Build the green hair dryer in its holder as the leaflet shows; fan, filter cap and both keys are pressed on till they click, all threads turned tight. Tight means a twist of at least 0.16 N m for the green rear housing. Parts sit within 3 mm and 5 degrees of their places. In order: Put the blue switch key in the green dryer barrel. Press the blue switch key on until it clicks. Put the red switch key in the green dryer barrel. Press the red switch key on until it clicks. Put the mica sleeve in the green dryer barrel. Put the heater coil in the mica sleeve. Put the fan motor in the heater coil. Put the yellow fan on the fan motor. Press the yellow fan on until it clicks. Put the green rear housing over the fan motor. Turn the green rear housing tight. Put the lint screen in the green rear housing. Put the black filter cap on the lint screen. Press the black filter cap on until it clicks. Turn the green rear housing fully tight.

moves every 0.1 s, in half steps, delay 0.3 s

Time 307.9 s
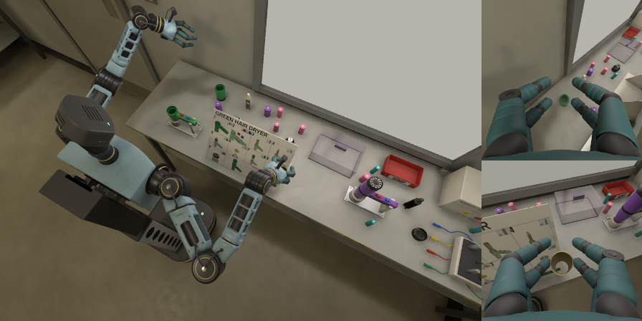C566 R539724350552568552571500430030t519477631i519523631m481525632r481475631e471708258 L444689491577560522528500404029t519523631i519477631m481477631r481523631e354704443

R406424579500472500500m500490497
R391432565502470501500r500511497
R378440552502470501500m500489497
R372452550502468501500e544488547
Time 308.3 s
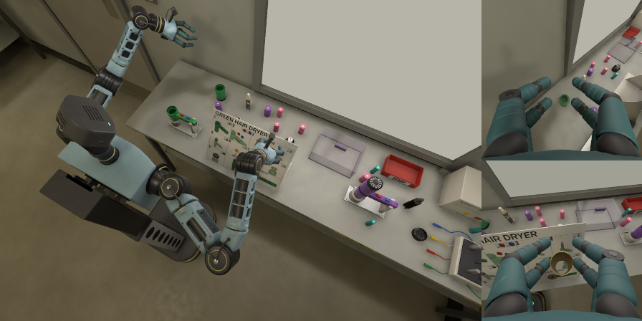C566 R527712365543569559581499442030t519477631i519523631m481525631r481475631e481705265 L444689492577560522528500404029t519523631i519477631m481477631r481523631e354704443

R371468554500468500500m500488497
R372480563500468500500r500512497
R375490570500468500500
R375494575502466501500
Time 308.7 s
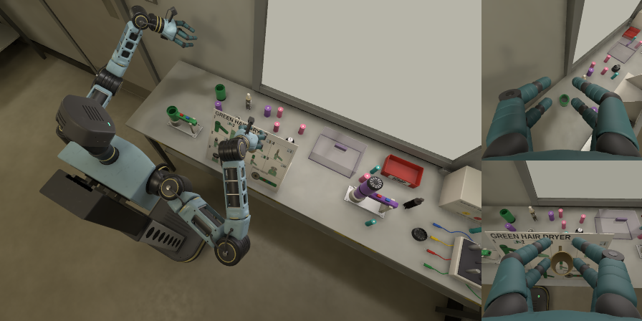C566 R507702375532569565590500456030t519477631i519523631m481525631r481475631e489702271 L444689491577560522528500404029t519523631i519477631m481477631r481523631e354704443

R376496578502466501500m500487496
R374498577502466501500r500513497
R373500576502468501500
R373506576502468501500m500486496e534462623
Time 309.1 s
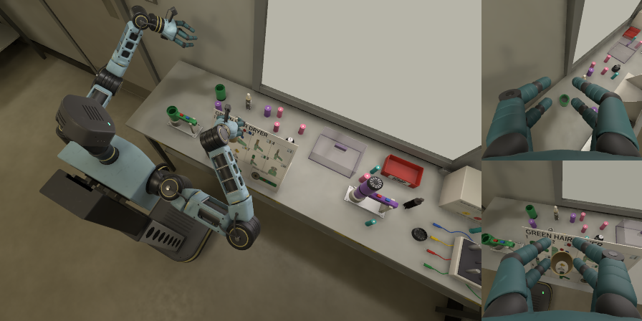C566 R487700387520569570596499473030t519477631i519523631m481525631r481475631e498698283 L444689492577560522528500404029t519523631i519477631m481477631r481523631e354704443

R377510579502466501500r500514497
R385520585502466501500
R393532592502468501500
R404546597502468501500r500515496
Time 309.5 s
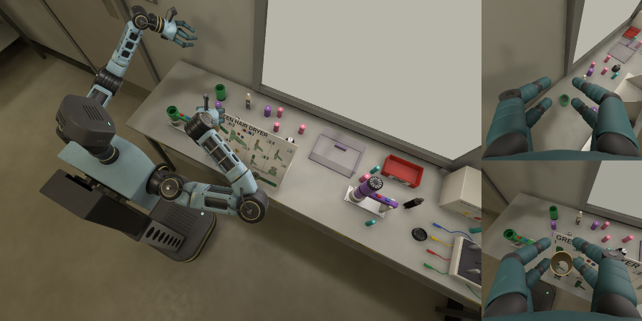C566 R467701400508569572600499490030t519477631i519523631m481525631r481475631e506692302 L444689492577560522528500404029t519523631i519477631m481477631r481523631e354704443

R414558600502470501500m500485496
R420566600502470501500
R420568600502470501500e475518607
R413566595502470501500
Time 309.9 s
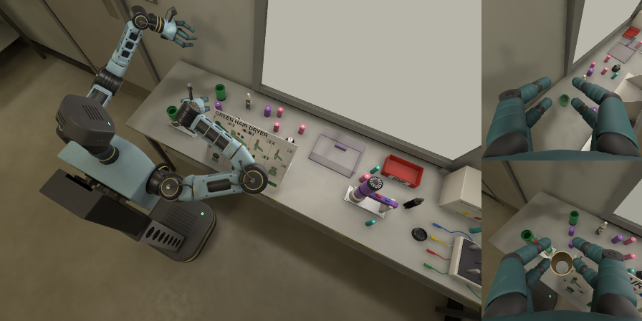C566 R450706415494569572600500508030t519477631i519523631m481525631r481475632e508688323 L444689492577560522528500404029t519523631i519477631m481477631r481523631e354704443

R406562591502468501500r500516495
R398558585503468500500m500484495
R392552580503466500500
R388548575503466500500r500516495
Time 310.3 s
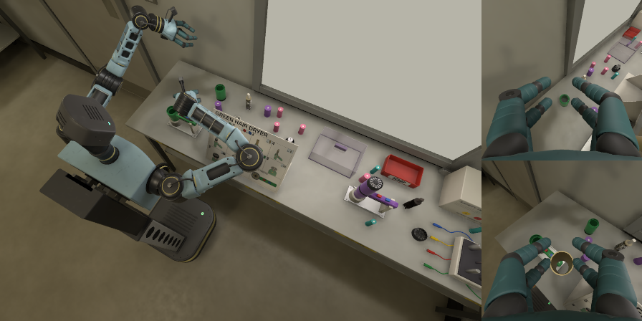C566 R437717432482569570597500525030t519477631i519523631m481525631r481475632e504690342 L444689492577560522528500404029t519523631i519477631m481477631r481523631e354704443

R385546573502466501500m500483495
R386544571502468501500r500517495
R387544569502468501500
R401540562503472502500
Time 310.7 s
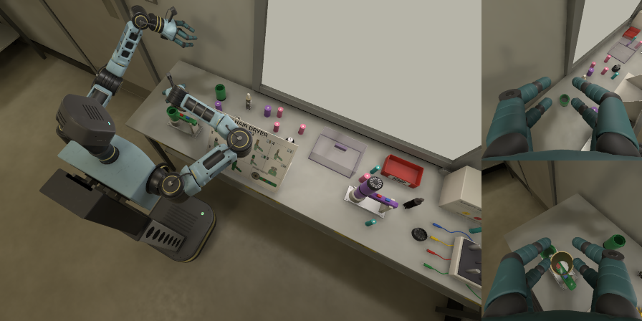C566 R419725446469569565590500543030t519477631i519523631m481525631r481476631e496694359 L444689492577560522528500404029t519523631i519477631m481477631r481523631e354704443

R421532550504476501500m500482495
R447520532504484501500
R472512516
Rr500518494
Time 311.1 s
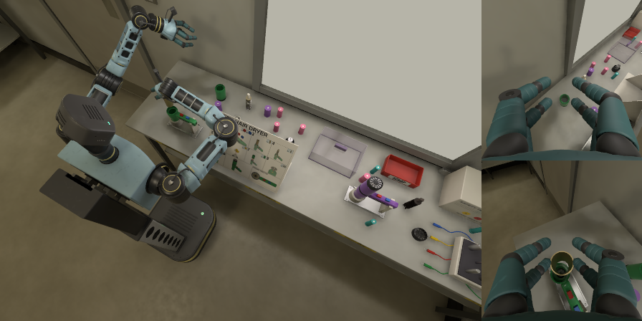C566 R401732457458569559582501558030t519477631i519523631m481525631r481476631e483699373 L444689492577560522528500404029t519523631i519477631m481477631r481523631e354704443

hold
R501500498500500500500m500481494
hold
R501498498r500518494
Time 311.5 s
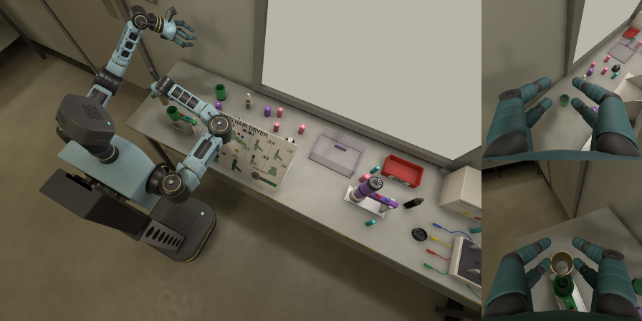C566 R396734460455568557578500562030t519477631i519523631m481525631r481476631e477701377 L444689492577560522528500404029t519523631i519477631m481477631r481523631e354704443

hold
Rm500480494
hold
Rr500519494
hold
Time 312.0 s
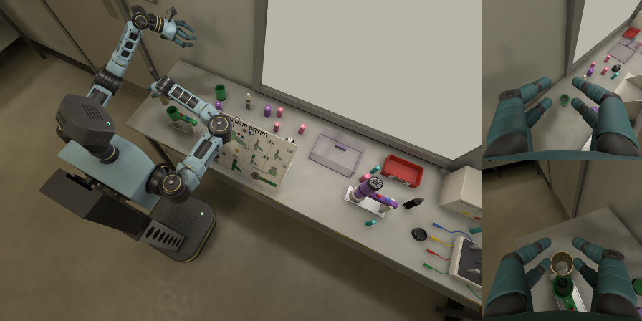C566 R396734461455568557578500562030t519477631i519523631m481525631r481476631e477701377 L444689492577560522528500404029t519523631i519477631m481477631r481523631e354704443

Rm500479493
hold
hold
hold
R501500496
R504500495r500520493
Rm500478492
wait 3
R512502481m500477492
R524508466
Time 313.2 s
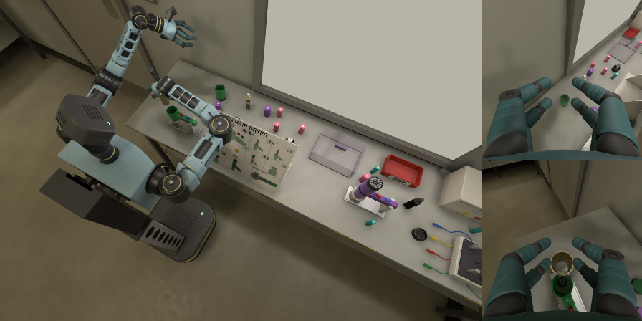C566 R397734460455568557578500562030t519477631i519523631m481524631r481476631e478701377 L444689492577560522528500404029t519523631i519477631m481477631r481523631e354704443

R538512451r500521493e546500467
R543516448
R534524460
R518534476
R506536489
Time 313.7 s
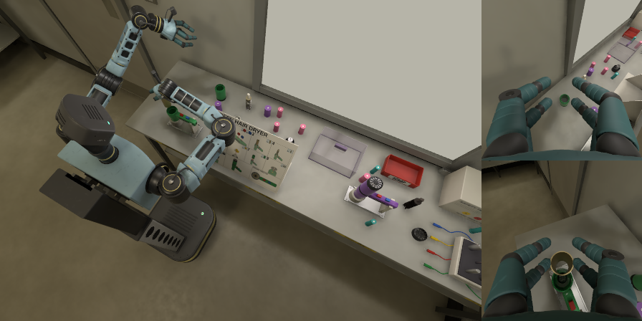C566 R400735457455568557578500562030t519477631i519523631m481524631r481476631e482701374 L444689492577560522528500404029t519523631i519477631m481477631r481523631e354704443

R501530496m500476491
R500522497
R500518497r500522492
R500512497
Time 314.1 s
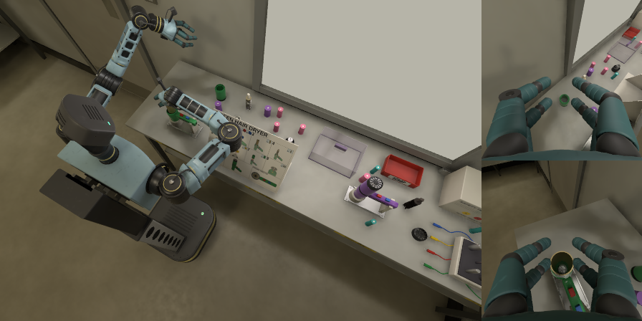C566 R404740452455568557578500562030t519477631i519523631m481524631r481476631e487703370 L444689492577560522528500404029t519523631i519477631m481477631r481523631e354704443

hold
Rm500475491
hold
hold
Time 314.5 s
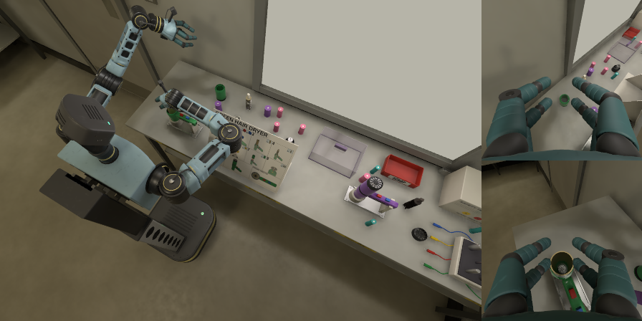C566 R404744452455568557578500562030t519477631i519523631m481524631r481476631e487704370 L444689492577560522528500404029t519523631i519477631m481477631r481523631e354704443

hold
Rr500523492
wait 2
R500516497m500474490
R500532497
R500548497
R500554497
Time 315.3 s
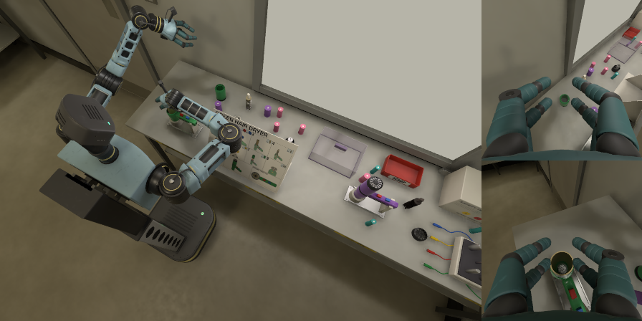C566 R404744452455568557578500562030t519477631i519523631m481524631r481476631e487705370 L444689492577560522528500404029t519523631i519477631m481477631r481523631e354704443

R500554497r500524491
R501550496
R501538496
R501526496t500493500i500507500m500479492r500518493
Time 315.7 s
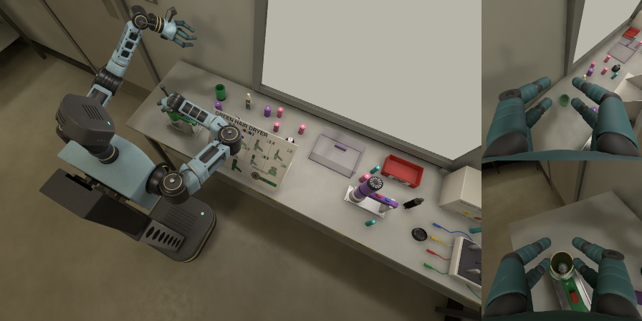C566 R404752452455568557578500562030t519477631i519523631m481524631r481476631e486708370 L444689492577560522528500404029t519523631i519477631m481477631r481523631e354704443

R500514497t500488500i500512500m500486494r500511495
Rm500488494r500509495
Rm500491495r500508496
Rm500493496r500507497
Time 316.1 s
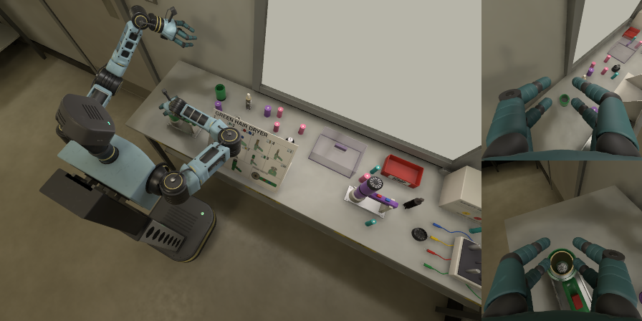C566 R404758452455568557578500562035t519474631i519525631m481524631r481475631e486712369 L444689492577560522528500404029t519523631i519477631m481477631r481523631e354704443

Rm500495498r500505498
Rm500497499r500504499
Rm500499499r500502499
Rm500501500r500501500
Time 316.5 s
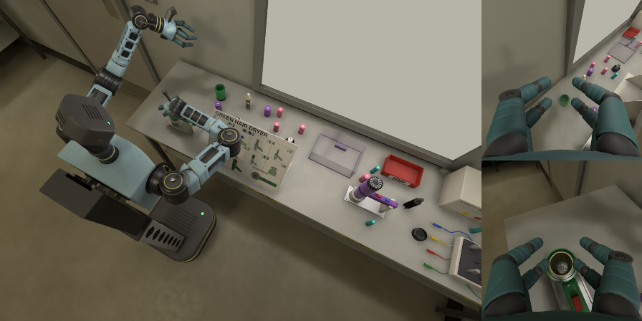C566 R404759452455568557578500562053t519465631i519534631m481524629r481474629e486712369 L444689492577560522528500404029t519523631i519477631m481477631r481523631e354704443

Rm500502501r500499500
Rm500504501r500497501
Rm500505501r500496501
Rm500507501r500494501
Rm500506501r500494501
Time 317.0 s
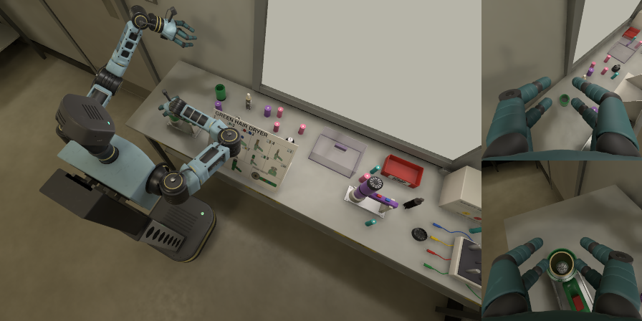C566 R404759452455568557578500562053t519465631i519535631m481527629r481473629e486712369 L444689492577560522528500404029t519523631i519477631m481477631r481523631e354704443

Rm500505501r500495501
hold
hold
R500476497t500505500i500495500m500495500r500505500
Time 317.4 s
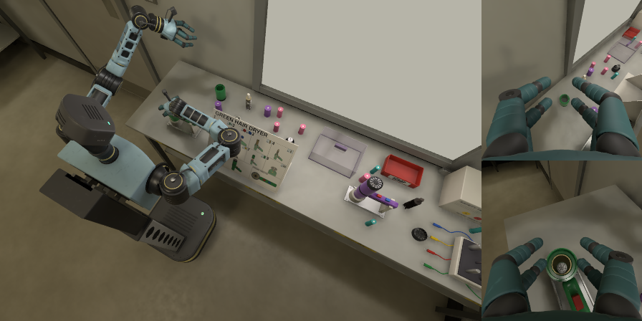C566 R404759452455568557578500562053t519465631i519535631m481533630r481467631e486712369 L444689492577560522528500404029t519523631i519477631m481477631r481523631e354704443

R500450497t500509499i500486498m500486498r500514498
R500416497t500504500i500496500m500496500r500504500
R500392497t500511498i500484497m500484497r500516497
R500374497t500499501i500503501m500503501r500497501
R500366497
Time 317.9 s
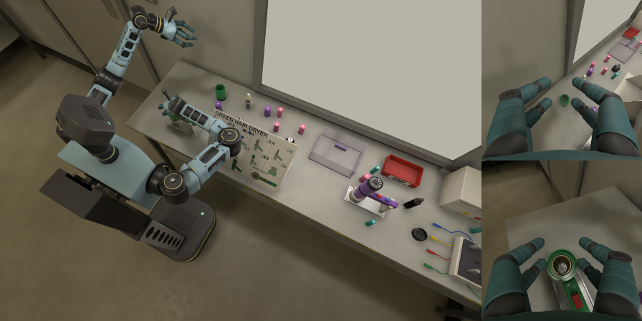C566 R404756452455568557578500562045t519469631i519531631m481531631r481470631e486711369 L444689492577560522528500404029t519523631i519477631m481477631r481523631e354704443

R498362499t500495501e498432503
R498362499e492432504
R498366499r500498500
R498376496
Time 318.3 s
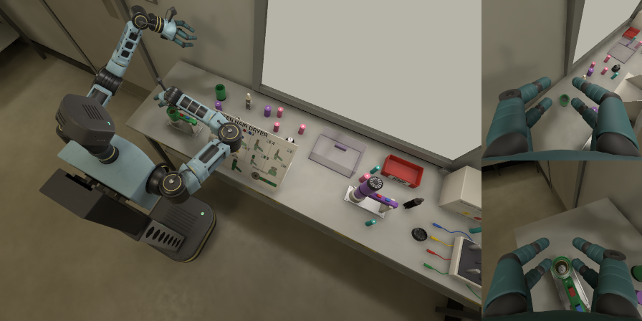C566 R404737452455569557578500562036t519473631i519525630m481525630r481475631e487702370 L444689492577560522528500404029t519523631i519477631m481477631r481523631e354704443

R498396496
R498422496
R500454497
hold
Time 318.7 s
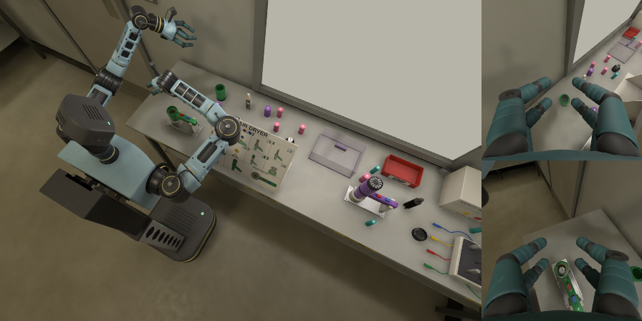C566 R404715452455569557578500562042t519471631i519529631m481529631r481471631e485691370 L444689492577560522528500404029t519523631i519477631m481477631r481523631e354704443

R501492498
hold
R500498497
hold
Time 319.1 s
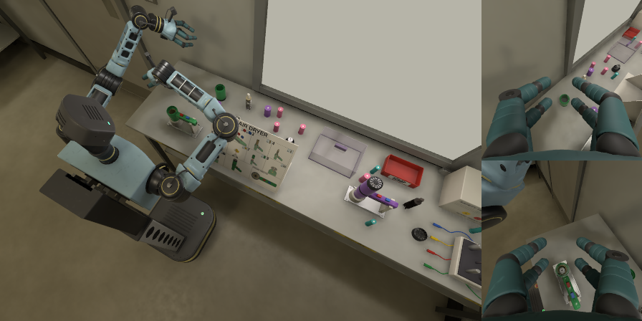C566 R404705452455569557578500562042t519471631i519529631m481529631r481471631e484687371 L444689492577560522528500404029t519523631i519477631m481477631r481523631e354704443

B501497500
B503489500
B506477500
B509464500
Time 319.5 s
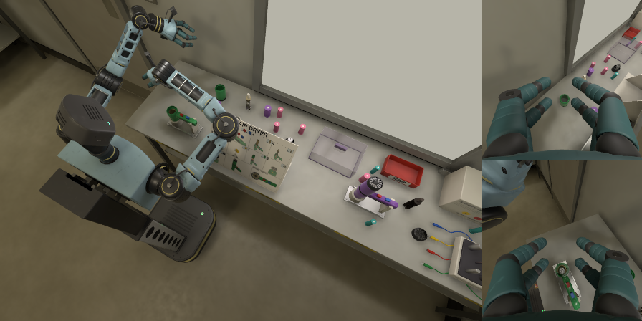C566 R404705452455568557578500562042t519471631i519529631m481529631r481471631e484687371 L444689492577560522528500404029t519523631i519477631m481477631r481523631e354704443

B511453500
B514445500
B515440500
B516437501
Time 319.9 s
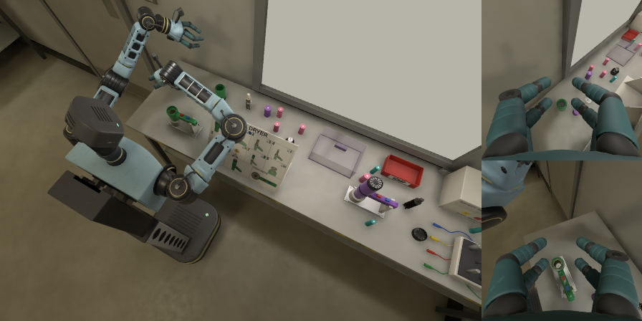C566 R414705449455569557578500562042t519471631i519529631m481529631r481471631e493687368 L454689489577560522528500404029t519523631i519477631m481477631r481523631e363704440

B516437501
B515440501
B514445500
B512452500
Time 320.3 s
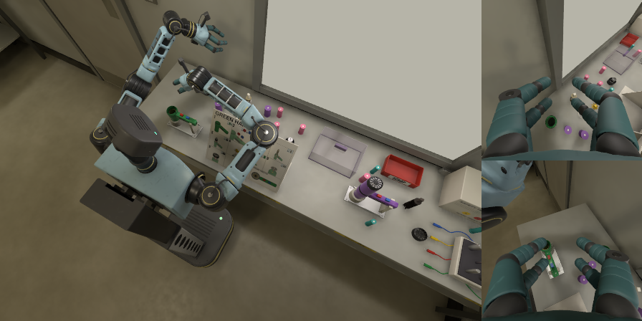C566 R441705442455568557578500562042t519471631i519529631m481529631r481471631e517687362 L480689482577560522528500404029t519523631i519477631m481477631r481523631e388704434

B510461500
B507473500
B504485500
hold
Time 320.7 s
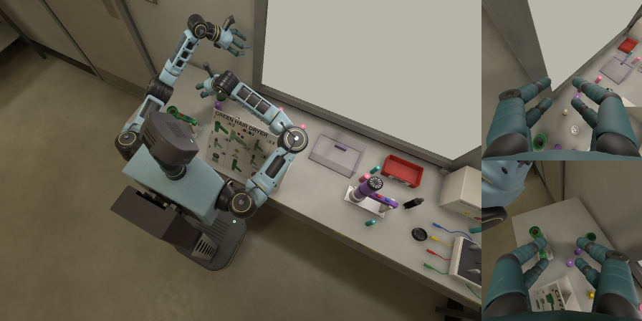C566 R464705436454568557578500562042t519471631i519529631m481529631r481471631e541686356 L504689476576561522528500404029t519523631i519477631m481477631r481523631e411704428

hold
hold
hold
hold
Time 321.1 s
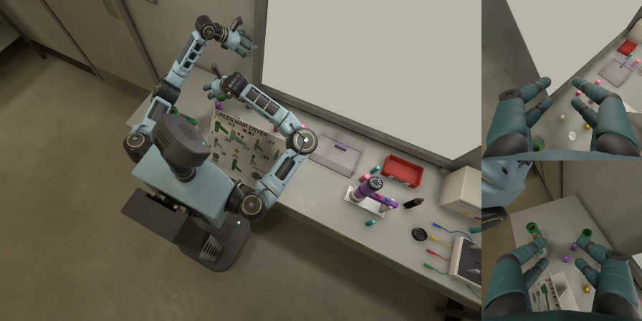C566 R469705435454568557578500562042t519471631i519529631m481529631r481471631e549686354 L509689475577560522528500404029t519523631i519477631m481477631r481523631e419704426

R527508495 L507524495499498502500
R547516496502502501500 L505552494500496503500
R579528496 L506590492499494504500
R604536497503504502500 L509614492498494506500
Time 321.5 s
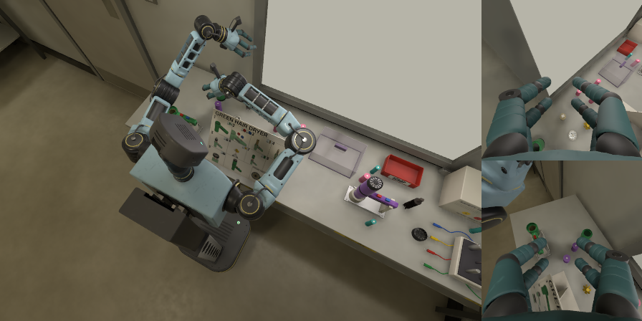C566 R469705435454568557578500562042t519471631i519529631m481529631r481471631e549687354 L508689475577560522528500404029t519523631i519477631m481477631r481523631e419704426

R622542497 L509634492497494508500
R631546496502504501500 L509640492497494508500e482576484
R632546497502504501500 L506644492498492506500e484574482
R631546496502506501500 L502644494498492506500e486570479
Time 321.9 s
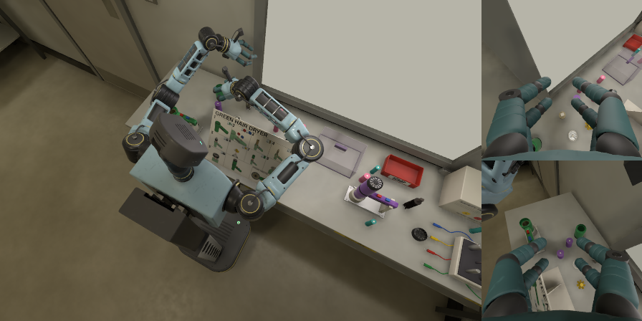C566 R481710434455567558579500561042t519471631i519529631m481529631r481471631e555691349 L509704474574562524531500405029t519523631i519477631m481477631r481523631e416711426

R629548497503506502500 L501640496498492506500e487564477
R629548497 L500634497497492508500
R631548498504504501500 L500610497498494506500
R632546497503504500500 L500584497499496504500
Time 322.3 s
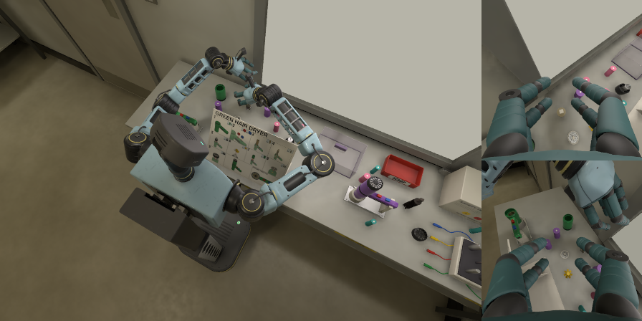C566 R503717434455566560580500559042t519471631i519529631m481529631r481471631e564698337 L510728474571565526535500406029t519523631i519477631m481477631r481523631e413723423

R631546496503506500500 L498550496
R631546496502506501500
R627550493503506502500
R624558488
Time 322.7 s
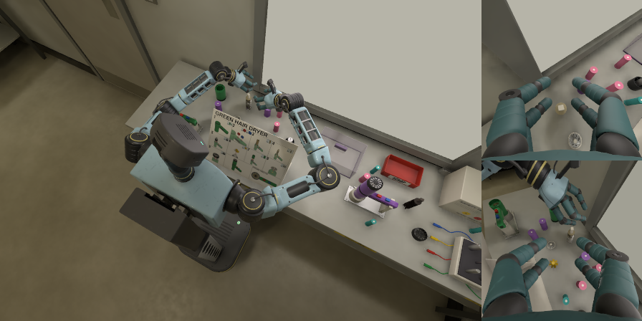C566 R525725433456564563582500558042t519471631i519529631m481529631r481471631e569704327 L511746474568568528538500407029t519523631i519477631m481477631r481523631e411731420

R614570475503506502500
R599582461 L498498499
R578592447504506501500e507528442
R556600435e507524437
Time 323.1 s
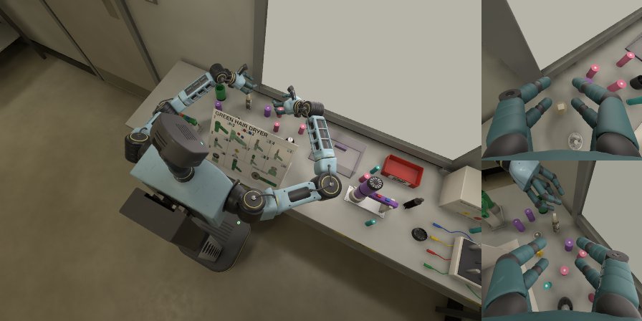C566 R546734432456563565583500556042t519471631i519529631m481529631r481471631e571709321 L511748473568568528538500408029t519523631i519477631m481477631r481523631e410732419

R532604426503506500500
R516600424502504501500
R505582435
R501562450
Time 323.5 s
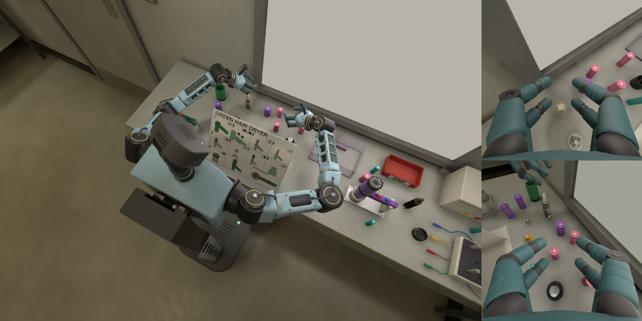C566 R559749423458561567585500553042t519471631i519529631m481529631r481471631e572713312 L511748473568568528538500408029t519523631i519477631m481477631r481523631e411732419

R499536469
R497518485500500500500
hold
hold
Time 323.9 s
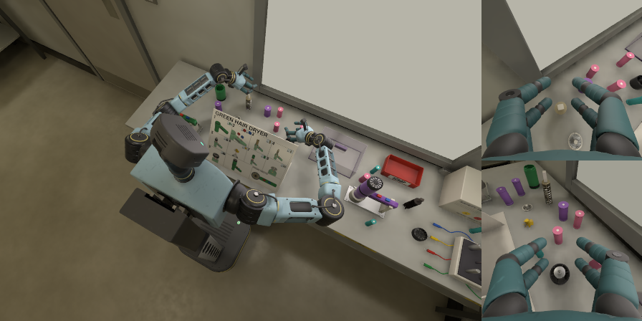C566 R561763413459560568586500552042t519471631i519529631m481529631r481471631e572716301 L511748473568568528538500408029t519523631i519477631m481477631r481523631e411732419

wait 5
R494496501 L494498501
hold
R494498501
L496500499
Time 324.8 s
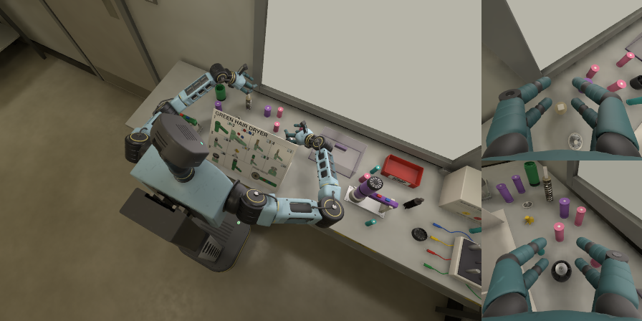C566 R561764412459560568586500552042t519471631i519529631m481529631r481471631e572717300 L511748473568568528538500408029t519523631i519477631m481477631r481523631e411732419

hold
hold
hold
L497516498
L497534498499502502500
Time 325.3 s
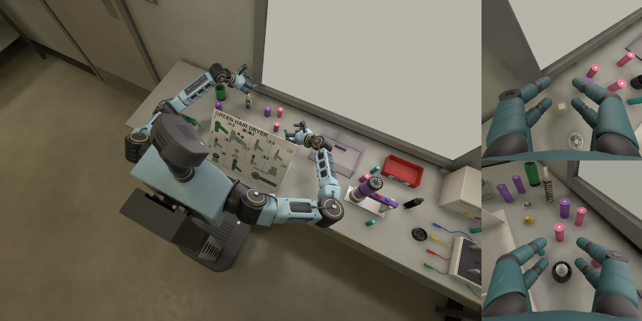C566 R560764413459560568586500552042t519471631i519529631m481529631r481471631e572717300 L510748474568568528538500408029t519523631i519477631m481477631r481523631e410732419

L496552499
L496560499
L496556499500502500500
L497546498
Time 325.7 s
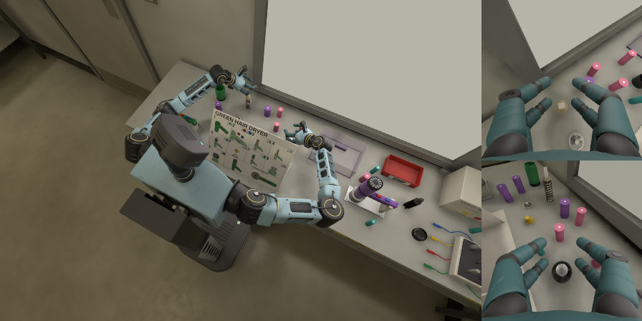C566 R560764413459560568586500552042t519471631i519529631m481529631r481471631e572717300 L510751474568568528538500407029t519523631i519477631m481477631r481523631e410733419

L497534498
L497524498
hold
L497506498
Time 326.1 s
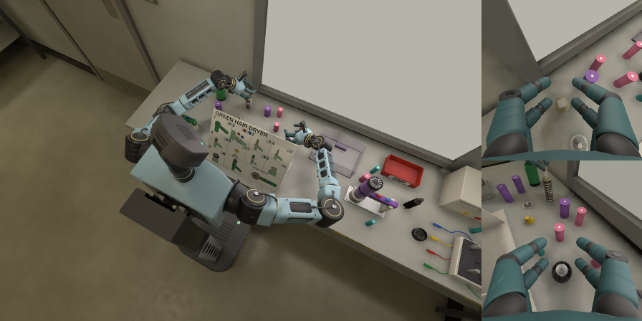C566 R560764413459560568586500552042t519471631i519529631m481529631r481471631e572717300 L510760474568569527537500407029t519523631i519477631m481477631r481523631e410736417

hold
Lt500494500i500505500m500505500r500495500
Lt500488500i500511500m500511500r500489500
Lt500489500i500511500m500511500r500489500
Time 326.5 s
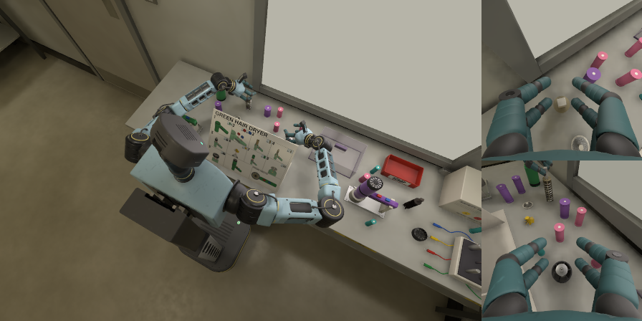C566 R560764413459560568586500552042t519471631i519529631m481529631r481471631e572717300 L510763474568569527537500407029t519523631i519477631m481477631r481523631e409737417

Lt500494500i500504500m500504500r500496500
Lt500498500i500505500m500505500r500495500
Lt500496498i500505498m500506498r500494498
Lt500491495i500513494m500514494r500486494
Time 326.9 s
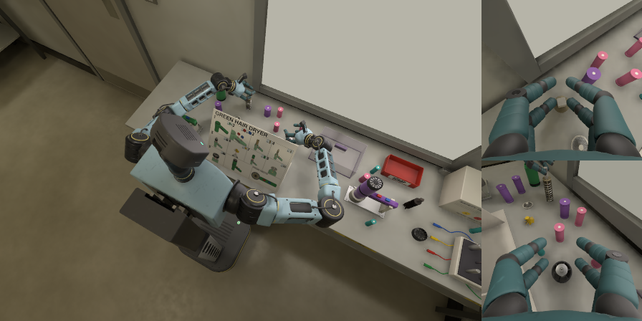C566 R560764413459560568586500552042t519471631i519529631m481529631r481471631e572717300 L510763474568569527537500407010t519512631i519486631m481485631r481515631e409737417

Lt500487494i500518491m500520490r500480490
Lt500491496i500513494m500518492r500482492
Lt500496499i500507497m500514494r500487494
Lt500503501i500496501m500504498r500497498
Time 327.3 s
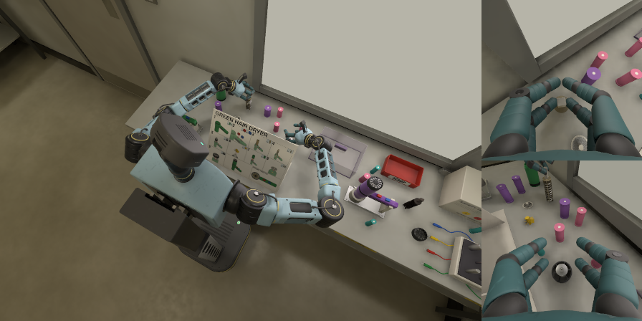C566 R560764413459560568586500552042t519471631i519529631m481529631r481471631e572717300 L510763474568569527537500407000t519506629i519493628m481487631r481513630e409737417

Lt500504502i500495502m500503499r500498499
Lt500504501
L496486499t500500499i500501500m500507498r500494498
L494466498t500493497i500511495m500515493r500485494
L481442495t500486493i500520489m500524487r500476488
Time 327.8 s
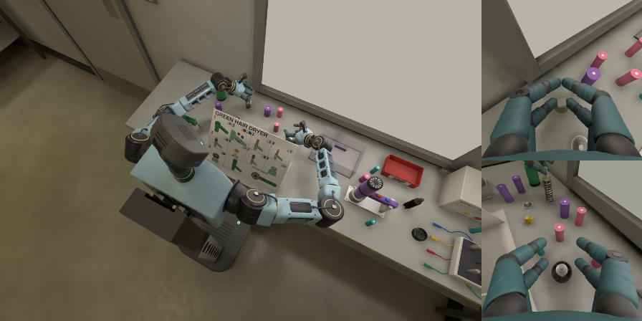C566 R560764413459560568586500552042t519471631i519529631m481529631r481471631e572717300 L510763474568569527537500407001t519508630i519491629m481487631r481514630e409737417

L456428491500498500500t500486493i500521488m500527485r500473485e468490508
L427422486500496500500t500494497i500510494m500518491r500482491
L404424480500494500500t500501500i500501499m500509496r500491496
L390424478500494500500t500506502i500493502m500502499r500498499
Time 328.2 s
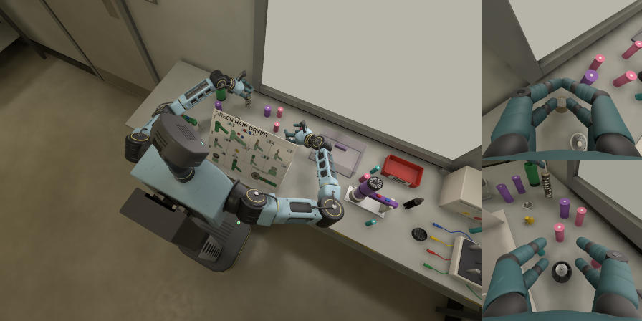C566 R560764413459560568586500552042t519471631i519529631m481529631r481471631e572717300 L509757473568569527537500407000t519505628i519494628m481488630r481512630e408736418

L385426475500494500500
L383426474500494500500
L383426474t500494497i500509496m500514494r500486494
L382428476497494500500t500484492i500523488m500527486r500474486e411476484
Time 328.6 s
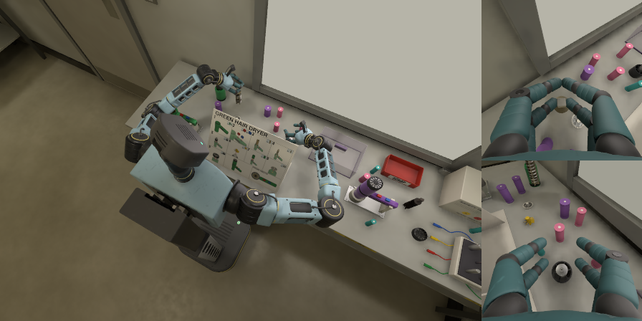C566 R560764413459560568586500552042t519471631i519529631m481529631r481471631e572717300 L493744471567568530540501408001t519508629i519492628m481487630r481513630e397735418

L380432475497494500500t500477487i500532478m500536476r500464476
L376442474497494500500t500484491i500524484m500533479r500468480
L371454473499494502500t500491495i500515491m500525487r500475487
L366470473500494500500t500497499i500506497m500516493r500484493
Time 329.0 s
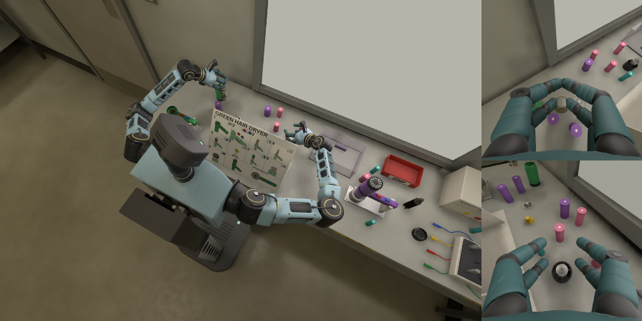C566 R560764413459560568586500552042t519471631i519529631m481529631r481471631e572717300 L474733467566568532543500410000t519505627i519495627m481488630r481512630e381731417

L363484471500494500500t500504502i500496501m500507498r500494498e381448422
L364496469t500507503i500491503m500502500r500498500e395464410
L369500469499496502500t500506502m500502499e431512410
L371506470500496503500t500500499i500499500m500508497r500493497
